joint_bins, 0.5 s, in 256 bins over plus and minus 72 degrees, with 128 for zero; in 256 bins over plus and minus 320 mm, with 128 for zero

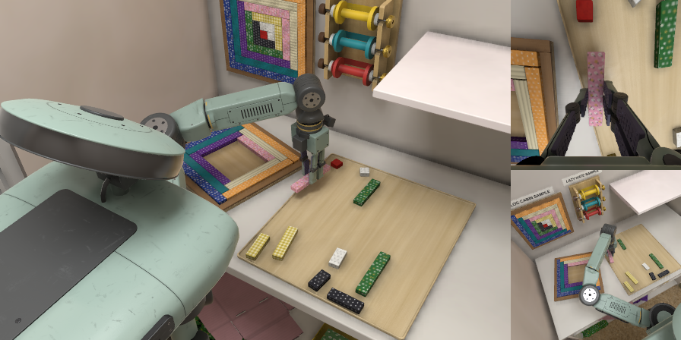R joints -51 107 78 98 72 97 -37, 726 -11 68, 3 -1 -100, -24 -97 1, 24. Torso joints 496. Base. Camera -198 -526 939, 62 47 -63, 56 -82 -6

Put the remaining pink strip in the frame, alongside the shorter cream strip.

101 122 123 129 132 132 159 29 128 128 128 128
